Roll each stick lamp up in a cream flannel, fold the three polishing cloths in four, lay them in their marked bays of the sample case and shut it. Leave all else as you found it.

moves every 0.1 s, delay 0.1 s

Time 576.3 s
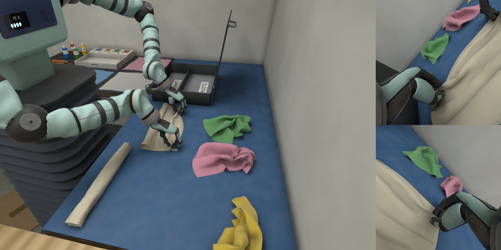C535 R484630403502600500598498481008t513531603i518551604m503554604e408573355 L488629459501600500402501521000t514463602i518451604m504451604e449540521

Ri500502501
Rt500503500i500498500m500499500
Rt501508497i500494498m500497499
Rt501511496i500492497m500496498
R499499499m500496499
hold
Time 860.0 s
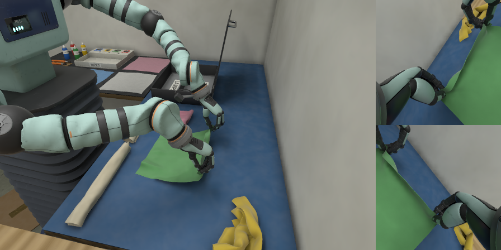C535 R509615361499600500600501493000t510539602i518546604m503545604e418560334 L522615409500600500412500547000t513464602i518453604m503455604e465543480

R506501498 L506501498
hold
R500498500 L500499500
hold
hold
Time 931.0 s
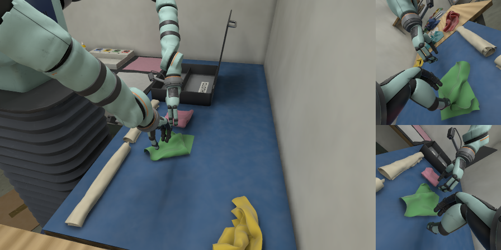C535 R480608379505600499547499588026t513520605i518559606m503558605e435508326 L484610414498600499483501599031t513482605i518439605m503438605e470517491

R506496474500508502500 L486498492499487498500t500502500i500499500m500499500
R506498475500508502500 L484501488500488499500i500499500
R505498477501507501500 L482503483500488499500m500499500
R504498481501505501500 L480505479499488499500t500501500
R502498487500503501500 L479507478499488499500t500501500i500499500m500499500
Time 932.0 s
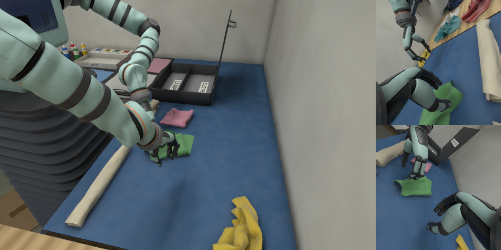C535 R484607362500600500562500579026t513520605i518559606m503558605e431507319 L466615398502600497443503582037t513486605i518436605m503436605e458553490

hold
L499499500500500500500
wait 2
L499499501
L499499502
hold
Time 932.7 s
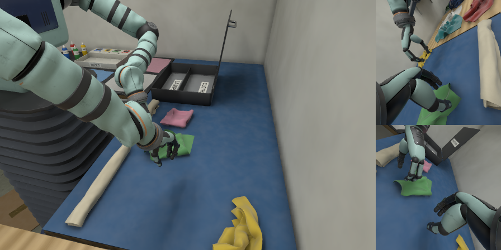C535 R484607362500600500562500579026t513520605i518559606m503558605e431507319 L465615396502600497442504581038t513486605i518436605m503436605e457554489

hold
hold
L500500500500499500500t500499500i500501500m500501500
L500502500500496500500
L499503500500494500500t500498500
L498504500500494500500t500496500i500501500m500501500
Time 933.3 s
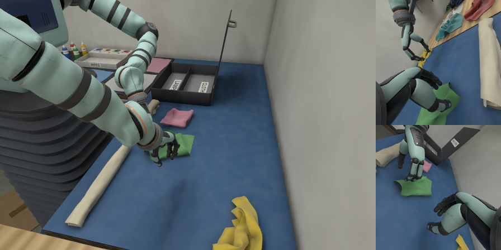C535 R484607362500600500562500579026t513520605i518559606m503558605e431507319 L465616396502600497439504579037t513485605i518436605m503436605e457555489

L499505500500495499500t500492499i500504500m500503500
L499504500499495499500t500499500i500501500m500501500
L499504500499494500500
L499504500500494500500t500502500i500501500m500501500
L499504500500496499500i500501500
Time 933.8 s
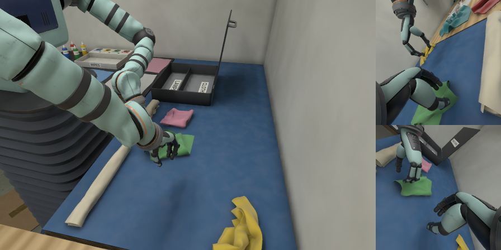C535 R484607362500600500562500579026t513520605i518559606m503558605e431507319 L465619396503600496431504572031t513481605i518438605m503438605e453560487

L498504500500497499500
L499504501500496500500
L500504501e498502497
L499505500499498499500e499501497
L499505500e498502498
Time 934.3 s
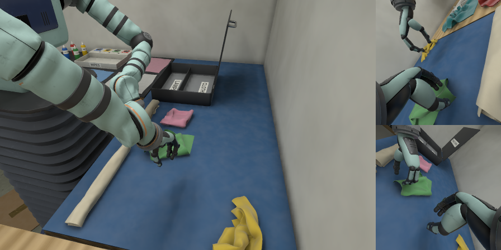C535 R484607362500600500562500579026t513520605i518559606m503558605e431507319 L465622396503600497426504567030t513482604i518439605m503439605e451563486

L499504501500499500500
L499504501500499500500
L499504500
L499504500500499499500
L499504501
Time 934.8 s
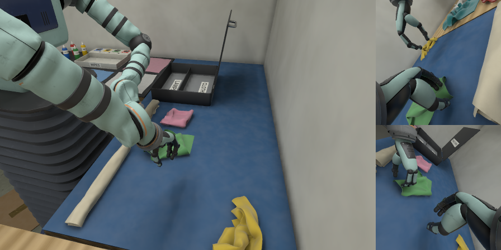C535 R484607362500600500562500579026t513520605i518559606m503558605e431507319 L465626396504600496425505566030t513482604i518439605m503439605e449564485

L499504501
L499504501499499499500
L499503501
hold
hold
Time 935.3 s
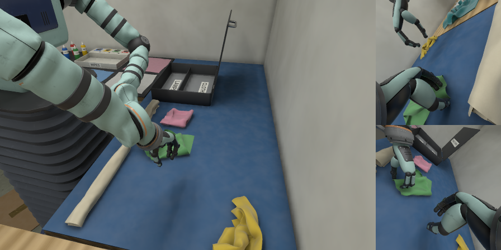C535 R484607362500600500562500579026t513520605i518559606m503558605e431507319 L465629396505600496424507564030t513482604i518439605m503439605e448566485

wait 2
L500499500
Lt500498500i500501500m500501500
Lt500494499i500504499m500502499
Lt500498500i500501500m500501500
L499499500t500494499i500504499m500503499
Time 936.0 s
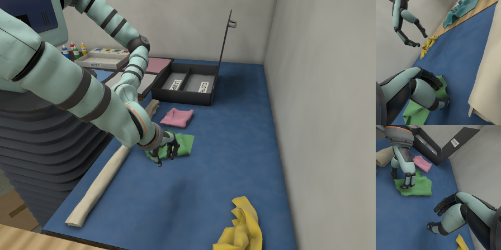C535 R484607362500600500562500579026t513520605i518559606m503558605e431507319 L465629396505600496424507564026t513479604i518441605m503441605e448566485

Lt501491498i500506499m500504499
L499499501
L499499501t500496499i500503500
Lt500501500m500501500
L499500500t499503501i500499501
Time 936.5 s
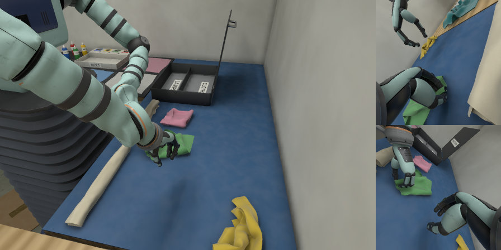C535 R484607362500600500562500579026t513520605i518559606m503558605e431507319 L465629396505600496424507564013t514471602i518447604m503444604e447566485

Li500498501m500500501
Lt500503501
L499499501
L499500501t500502501m500501500
hold
Lt500503501
hold
L499499500
Li500499500m500499500
Li500499500m500500501
L499500501t500503501i500500501
